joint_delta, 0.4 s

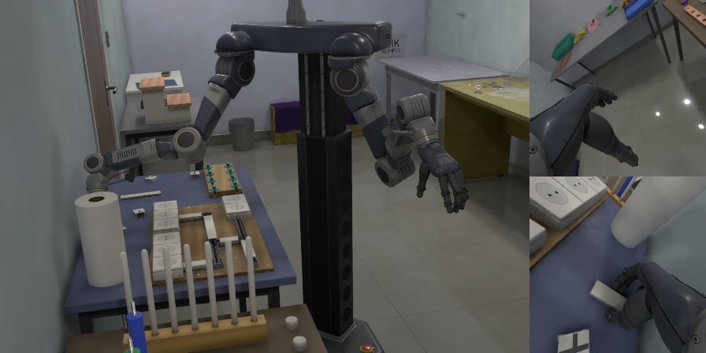R joints 11 49 63 46 -6 -82 -100, 552 -390 15, 1 0 -100, 75 66 0, 37, tips 15 21 124, 24 72 126, 6 73 125, -10 40 66, -22 39 59. L joints 105 27 -49 120 16 -99 16, 267 538 216, 0 0 -100, -50 -87 0, 96, tips 15 12 123, 21 -106 124, 4 -106 125, -13 -107 122, -28 -104 102. Torso joints 652. Base. Camera 1607 1015 772, -76 -56 -33, -58 81 -6

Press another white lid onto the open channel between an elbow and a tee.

R501499500497500502499489t500505500i500494500m500494500r500500500l501500500 L499500500500499500501500 B500500500
